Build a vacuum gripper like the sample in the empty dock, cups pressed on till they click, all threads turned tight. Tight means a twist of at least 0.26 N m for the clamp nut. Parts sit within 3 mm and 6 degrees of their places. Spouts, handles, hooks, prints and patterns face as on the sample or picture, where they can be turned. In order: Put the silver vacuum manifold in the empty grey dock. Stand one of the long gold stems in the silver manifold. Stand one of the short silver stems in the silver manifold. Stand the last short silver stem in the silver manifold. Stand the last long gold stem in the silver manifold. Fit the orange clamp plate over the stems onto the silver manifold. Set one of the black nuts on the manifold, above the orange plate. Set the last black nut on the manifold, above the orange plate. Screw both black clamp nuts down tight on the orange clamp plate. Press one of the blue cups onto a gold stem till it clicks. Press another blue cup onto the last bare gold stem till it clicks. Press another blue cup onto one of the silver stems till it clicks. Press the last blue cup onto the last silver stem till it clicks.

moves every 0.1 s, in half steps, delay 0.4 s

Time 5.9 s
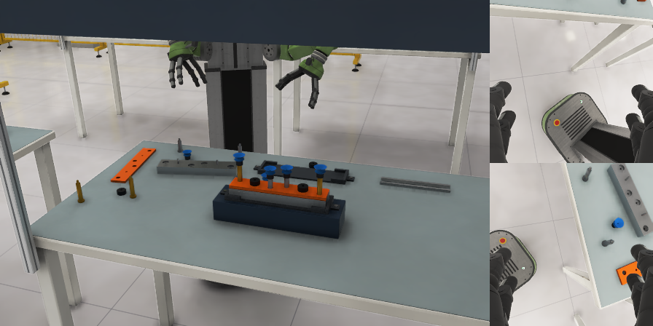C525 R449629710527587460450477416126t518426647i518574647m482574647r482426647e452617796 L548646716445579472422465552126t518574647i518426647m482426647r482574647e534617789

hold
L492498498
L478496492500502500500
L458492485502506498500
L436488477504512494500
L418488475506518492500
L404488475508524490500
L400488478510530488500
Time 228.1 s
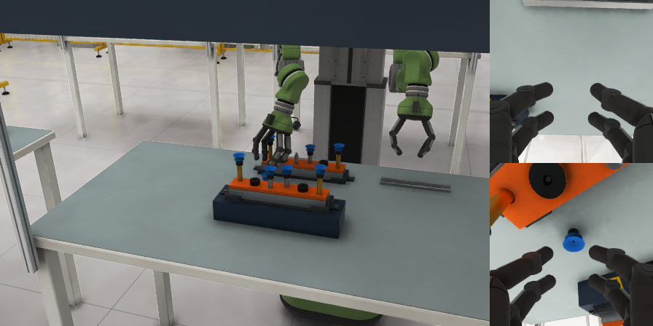C525 R517661606468590472566500425038t518473647i518527646m482527647r482473647e542620699 L614644575486591460595500468040t519528647i518472646m482472646r482528646e634619669

R486540484499502498500
R484546483
R488538488
R491526495
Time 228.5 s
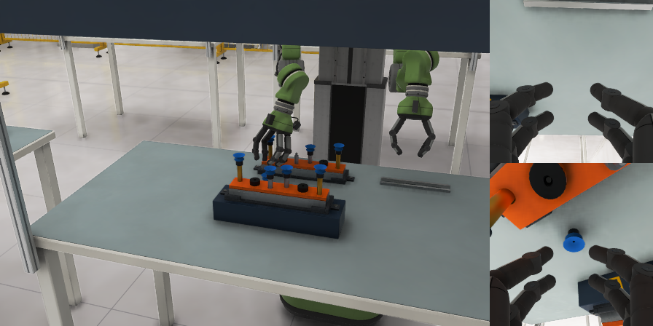C525 R517662606468590472566501425038t518473647i518527646m482527647r482473647e542620699 L614644575486591460595500468040t519528647i518472646m482472646r482528646e634619669

R496510500
R499502503
hold
hold
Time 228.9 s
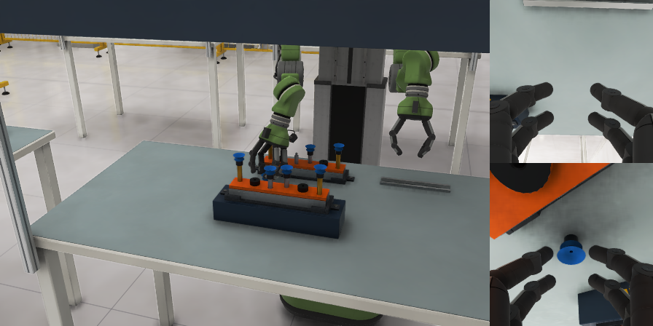C525 R514671602468591472566500424038t518473647i518527646m482527647r482473647e541620696 L614644575487591460595500468040t519528647i518472646m482472646r482528646e634619669

Rt500503500i500497500m500497500r500504500
Rt500505500i500495500m500495500r500506500
Rt500505500
Rt500505500i500495500m500495500r500506500
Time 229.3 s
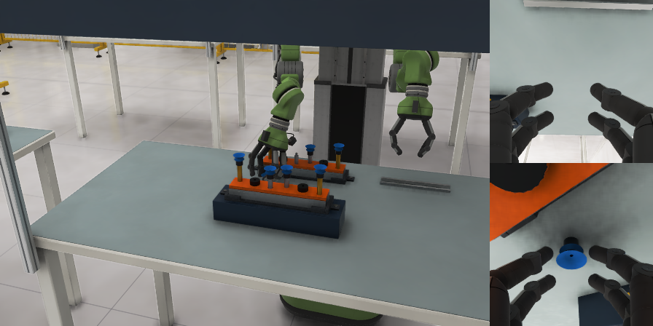C525 R514673602468591472566500425038t518473647i518527646m482527647r482473647e541620696 L614644575486591460595500468040t519528647i518472646m482472646r482528646e634619670

Rt500505500i500495500m500495500r500506500
Rt500505500i500495500m500495500r500506500
Rt500499500i500501500m500495500r500506500
Rt500499500i500501500m500495500r500506500
Rm500495500r500506500
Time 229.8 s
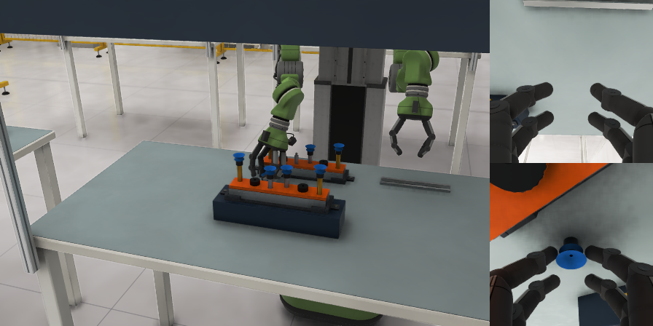C525 R514673602468591472566500425028t518479646i518522646m482523647r482479647e541620696 L614644575486591460595500468040t519528647i518472646m482472646r482528646e634619669

Rm500495500r500506500
Ri500499500m500495500r500506500
Rm500495500r500506500
Rm500495500
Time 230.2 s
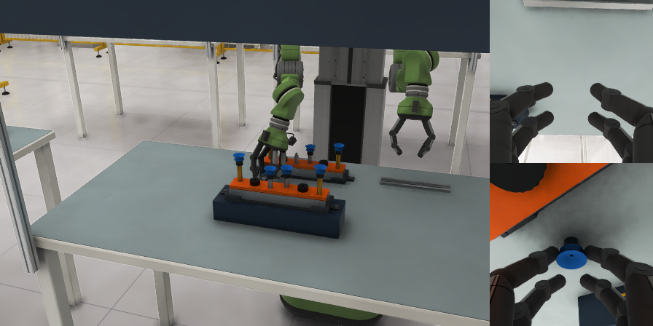C525 R514673602468591472566500425027t518479647i518522647m482517647r482486647e541620696 L614644575486591460595500468040t519528647i518472646m482472646r482528646e634619669

Rm500495500
Rm500495500
Rt500508498i500489497m500491496r500511495
Rt500521492i500471488m500474485r500528483
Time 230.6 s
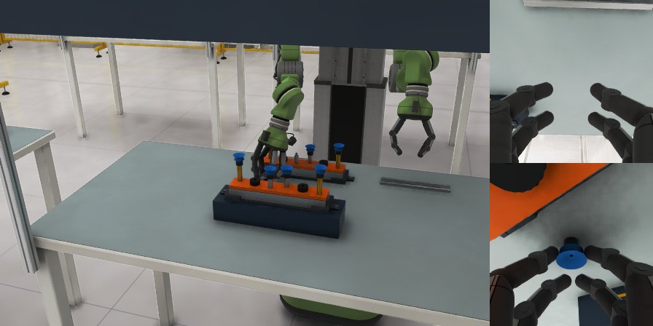C525 R514673602468591472566500425027t518479647i518522647m482511647r482493647e541620696 L614644575486591460595500468040t519528647i518472646m482472646r482528646e634619669

Rt500531484i500458475m500462471r500541468
R501496502t500533481i500456471m500459467r500543464
R501482502i500455471m500459467
R502464504i500456472m500459468
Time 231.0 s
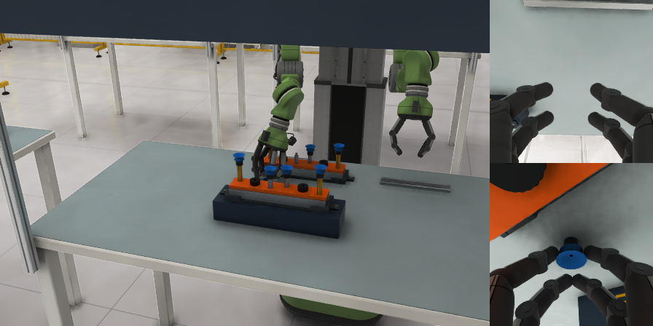C525 R514673602468591472566500425025t518480647i518521647m482507647r482495647e541620696 L614644575486591460595500468040t519528647i518472646m482472646r482528646e634619669

R510442508
R525426515500504500500t500531483
R549422530500508500500
R571428544501510502500
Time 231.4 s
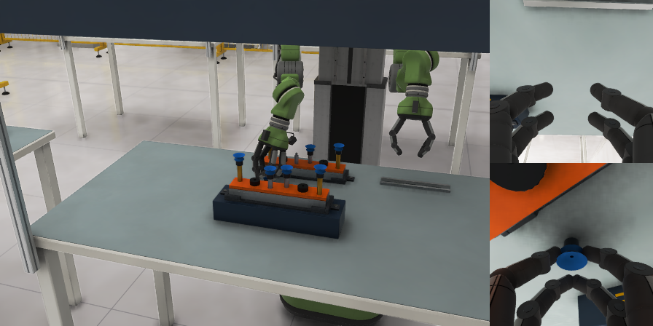C525 R514671602468591472566500425020t518483646i518519646m482506646r482497646e541620696 L614644575486591460595500468040t519528647i518472646m482472646r482528646e634619669

R580438549501512502500
R575448545502512499500
R560468534502510499500
R542490525502508499500
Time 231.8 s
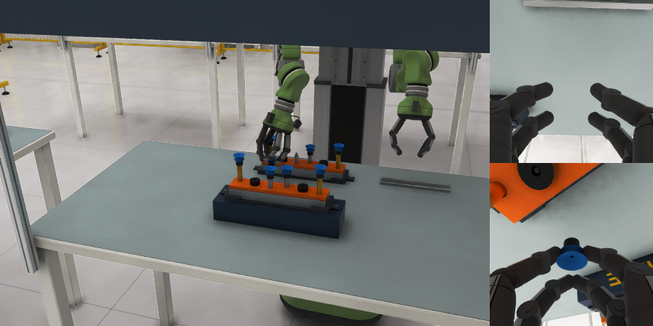C525 R519657605468590472564499423020t518483646i518519646m482506646r482497646e543619697 L614644575487591460595500468040t519528647i518472646m482472646r482528646e634619669

R522506514
R505514506
R499512503
R499504503
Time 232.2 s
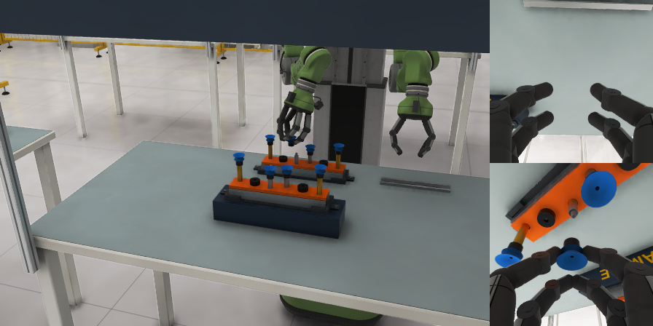C525 R535646614465590475558500418020t518483646i518519646m482506646r482497646e546618701 L615644575486591460595500468040t519528647i518472646m482472646r482528646e634619669

hold
hold
R503510501
R503520501
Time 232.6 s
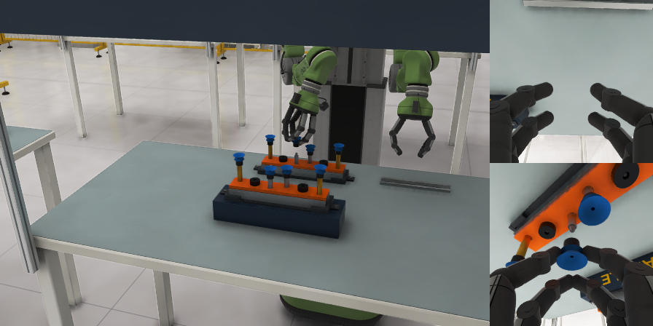C525 R537649616465591476556500417020t518483646i518519646m482506646r482497646e547618702 L614644575486591460595500468040t519528647i518472646m482472646r482528646e634619669

R503522501
R501516502
R499508503
hold
